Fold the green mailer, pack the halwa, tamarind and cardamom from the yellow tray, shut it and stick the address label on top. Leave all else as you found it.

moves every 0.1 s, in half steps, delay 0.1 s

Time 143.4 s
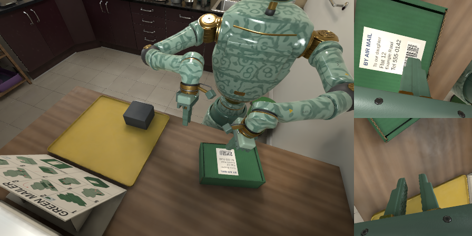C551 R511632349498593463460465415020e470603425 L553649332477597504507497600000e635592349

R500500503
hold
hold
hold
R488492498505500497540 L542462508493486497540e540458491
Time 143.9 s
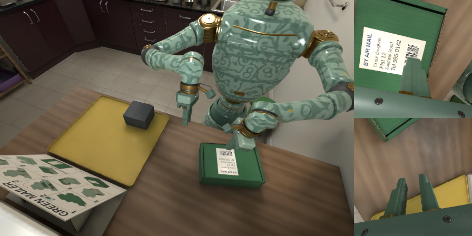C551 R511632350498593463460465415020e470603425 L552649332477597504507497600000e635592349

R474484494510498490540 L584426514486474492540
R469480493512498489540 L612412520485470490540
R469484493512498492520 L615424526486472492540
R468484489509498495500 L617432527488478493540
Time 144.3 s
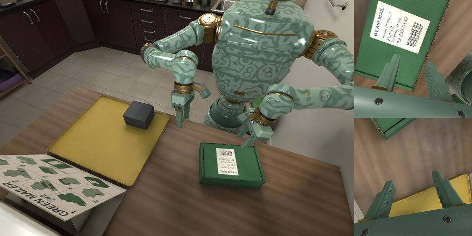C551 R507629349503595468459472413062e470601425 L566637335481598493492505600040e649580347

R470484489507498495500 L613440529492484494500
R482490493505500497500 L575464522497490495500
L531486509
hold
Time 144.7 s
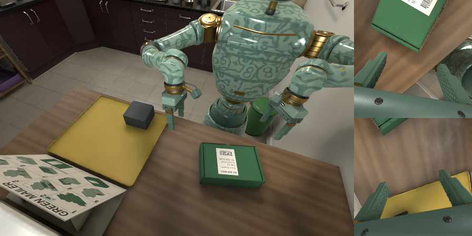C551 R501626347507596474459479411080e470599424 L587626340485598484480513597080e668569350

hold
hold
hold
hold
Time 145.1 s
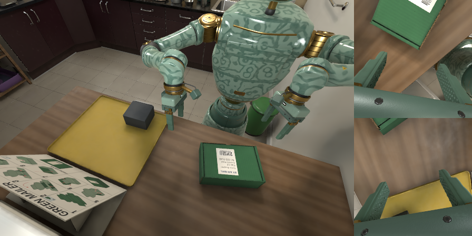C551 R501627346507596474459479411080e470599424 L588626340486598485480512597080e668569351

hold
hold
hold
hold
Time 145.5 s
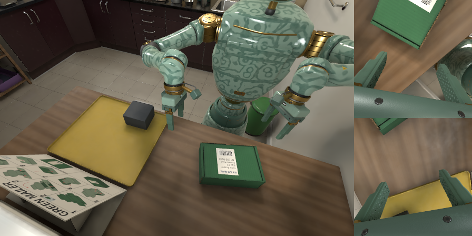C551 R501627346507596474459479411080e470599424 L588626340486598485480512597080e668569351

hold
hold
hold
hold
